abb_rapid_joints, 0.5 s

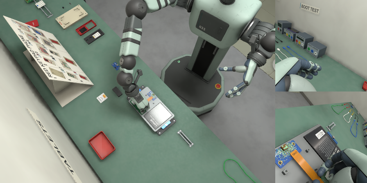R joints 112 15 43 67 13 -44 -86, 588 -51 865, -4 -2 -100, 18 98 -3, 2, tips 15 27 92, 16 48 93, 5 37 56, -9 35 50. L joints 159 62 82 144 82 -1 66, 417 194 1158, 59 -64 -48, -69 -72 11, 81, tips 13 10 103, 18 -89 104, 3 -89 105, -11 -90 102. Torso joints 643. Base. Camera 884 181 1911, -30 -26 -92, -62 79 -2
T_ROB_R: MoveAbsJ [111.9,14.7,42.9,67.0,13.5,-44.2,-85.8], vmax, fine, tool0;
T_ROB_R: g_MoveTo 2.3;
T_ROB_R: Set_thumb [14.8,27.1,91.8];
T_ROB_R: Set_index [16.2,47.6,92.9];
T_ROB_R: Set_middle [5.5,36.5,56.4];
T_ROB_R: Set_ring [-8.6,34.8,50.0];
T_ROB_L: MoveAbsJ [159.5,62.0,82.3,143.5,81.6,-0.7,65.8], vmax, fine, tool0;
T_ROB_L: g_MoveTo 80.6;
T_ROB_L: Set_thumb [12.6,10.3,103.3];
T_ROB_L: Set_index [17.7,-89.0,104.3];
T_ROB_L: Set_middle [3.4,-89.5,105.3];
T_ROB_L: Set_ring [-10.6,-90.1,102.1];
Set_torso [643.2];
Set_base [0.0,0.0,0.0];

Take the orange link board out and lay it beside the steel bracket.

T_ROB_R: MoveAbsJ [112.3,14.6,42.9,67.0,13.6,-44.6,-85.7], vmax, fine, tool0;
T_ROB_R: g_MoveTo 0.3;
T_ROB_R: Set_thumb [15.2,31.3,89.0];
T_ROB_R: Set_index [16.8,42.1,90.0];
T_ROB_R: Set_middle [5.5,36.5,56.7];
T_ROB_R: Set_ring [-8.6,34.9,49.9];
T_ROB_L: MoveAbsJ [159.4,62.0,82.2,143.4,81.6,-0.6,65.8], vmax, fine, tool0;
Set_base [-0.2,-0.2,0.0];
